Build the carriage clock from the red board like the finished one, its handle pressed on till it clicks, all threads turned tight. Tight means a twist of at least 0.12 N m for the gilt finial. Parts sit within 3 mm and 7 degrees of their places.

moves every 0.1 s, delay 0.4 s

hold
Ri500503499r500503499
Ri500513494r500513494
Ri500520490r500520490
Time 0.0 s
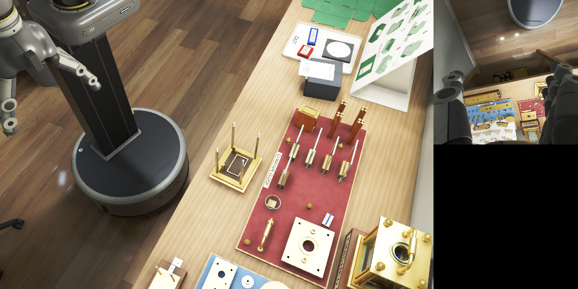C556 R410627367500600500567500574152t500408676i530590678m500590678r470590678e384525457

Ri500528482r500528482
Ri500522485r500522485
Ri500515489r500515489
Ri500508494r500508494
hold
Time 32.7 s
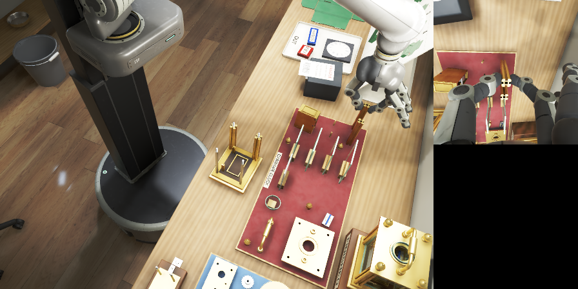C556 R603682408508600497590492457010t500482675i530609669m500515678r470607670e508573419

R500498500i500496502
Rr500496501
hold
R499498500i500497501
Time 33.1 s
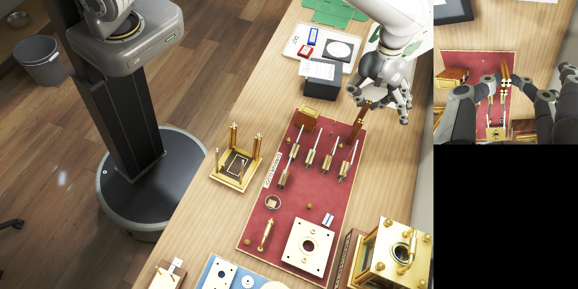C556 R604680408507600497590492457010t500482675i530601674m500515678r470598675e508572419

R498489499
R494478499
R484469497500501499500i500497501
R472467495
R462471492e468464494
R456477491500501501500e465466494
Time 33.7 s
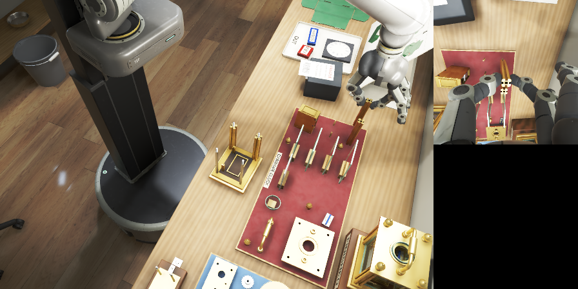C556 R603677408508600497590492457010t500482675i530597675m500515678r470594676e506569419

R453483490
R452487490500501501500
R452488488
R452488485501501501500
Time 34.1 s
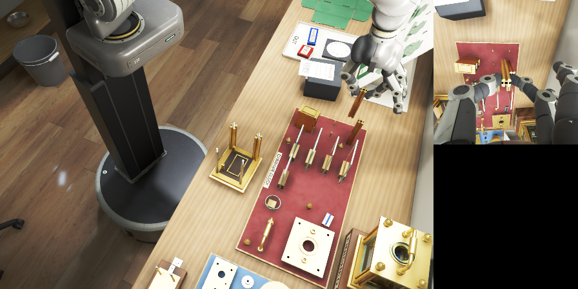C556 R590664405509600496589490456010t500482675i530595676m500515678r470594676e492553417

R453489482501501501500
R455489481500501501500
R456488479500502501500
R457488476
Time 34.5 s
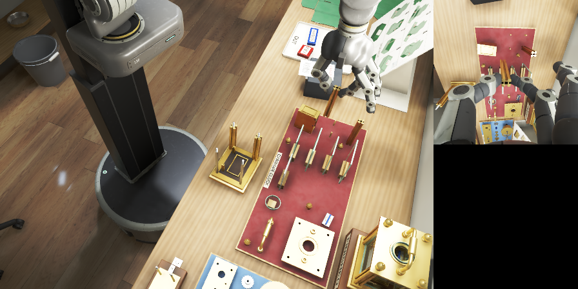C556 R569658400509600496589490454010t500482675i530594676m500515678r470594676e475540418

R458488473
R460488471500501501500
R462488470500502501500
R463489469
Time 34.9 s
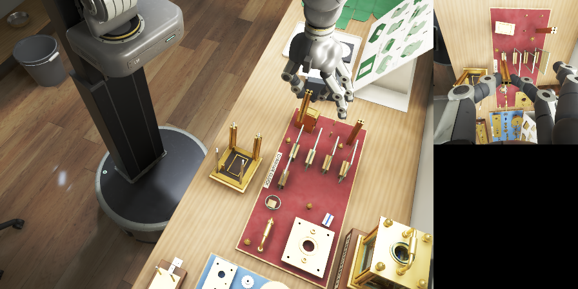C556 R551654393509600496588490453010t500482675i530594676m500515678r470594676e464533420

R463491467501501501500
R464493466
R468498469500501501500
R473504474
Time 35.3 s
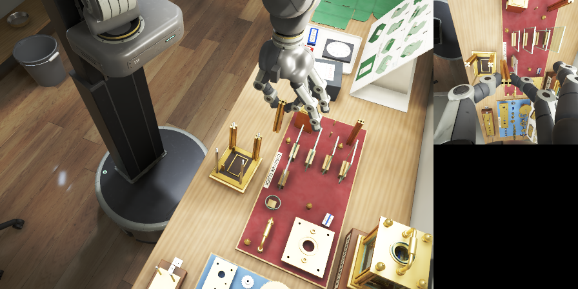C556 R533649380508600496587490451010t500482675i530594676m500515678r470594676e452528423

R483510484
R492513492
R497509498
hold
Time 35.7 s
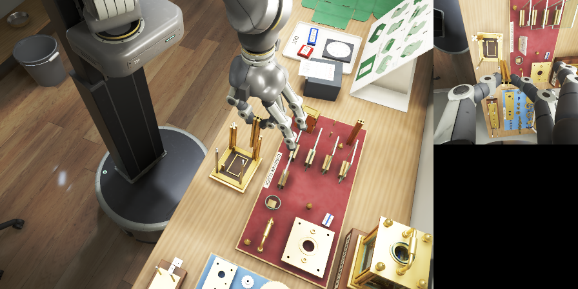C556 R515646364508600496586491450010t500482675i530594676m500515678r470594676e446527422

R500499500
hold
hold
hold
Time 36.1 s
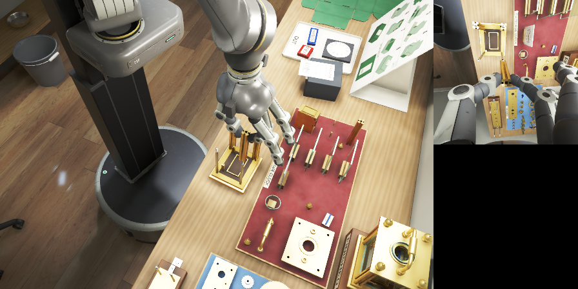C556 R512651361507600497586492450010t500482675i530594676m500515678r470594676e446528420

R500501500
R500503500500499500500
R500504500
R500504500
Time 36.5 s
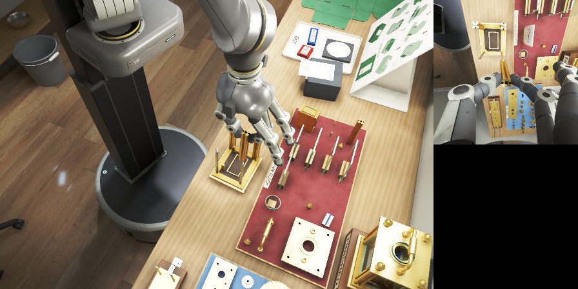C556 R512651361507600496586492450010t500482675i530594676m500515678r470594676e446528420

R500505500
R500505500
R500503500
hold
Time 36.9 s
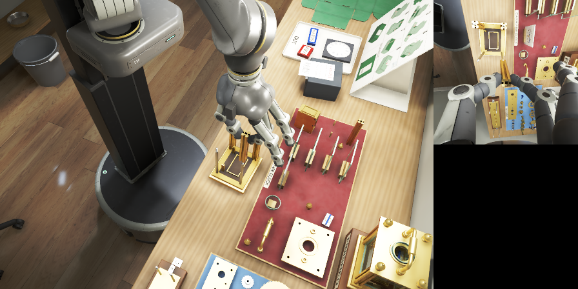C556 R512652361507600496587492451010t500482675i530594676m500515678r470594676e447528419

hold
R500505500
R500512500
R500521500
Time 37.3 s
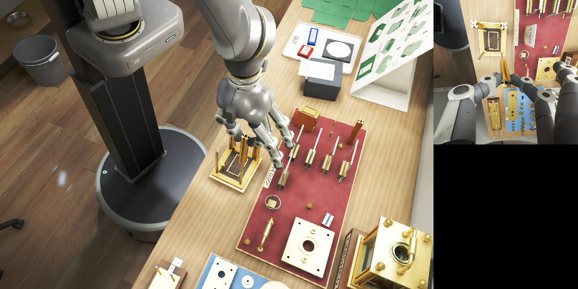C556 R512654361507600496587492451010t500482675i530594676m500515678r470594676e447529418

R500528500
R500534501
R500537500e510512479
R499536500
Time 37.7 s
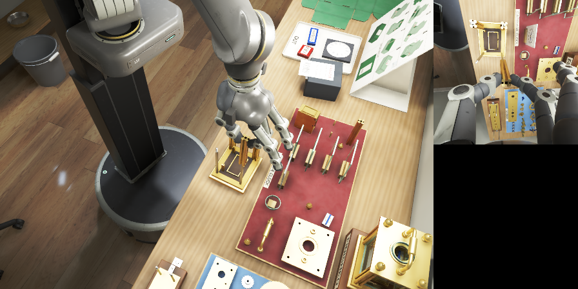C556 R512657361507600496587492451010t500482675i530594676m500515678r470594676e448529417

R499533500
R500525500499500499500
R500517500
R500510500
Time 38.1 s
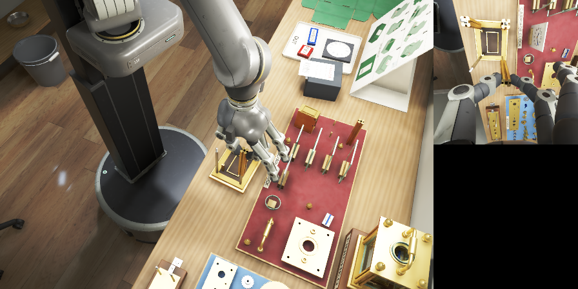C556 R512674361507600497587492451010t500482675i530594676m500515678r470594676e454535406

R500506500
hold
hold
hold
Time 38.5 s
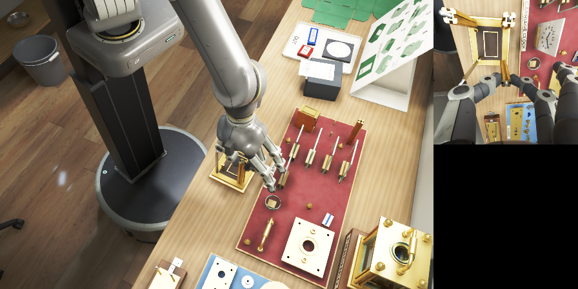C556 R512684361508600496587491451010t500482675i530594676m500515678r470594676e457539402

R500501500t500517493m500473488
Rt500506498m500490497
R500500500t500499500m500501500
Rt500498500m500502500
Rt500497500m500503500
Rt500496500m500503500
Rt500493500i500514493m500506500r500513493
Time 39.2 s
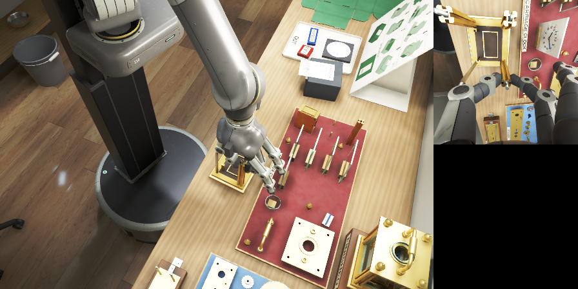C556 R512685361508600496587491451012t500481676i530594676m500516678r470594676e457539402

Rt500495500i500520489r500517491
Rt500497500i500522486r500522488
Ri500516489r500515491
Ri500512491r500512491
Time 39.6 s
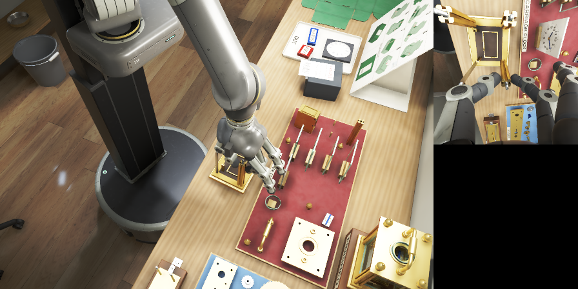C556 R512685361508600496587491451020t500477676i530597675m500520678r470596675e457539402

Ri500508494r500507494
R500498500r500505496
R500489500r500505496
R501479500r500504496
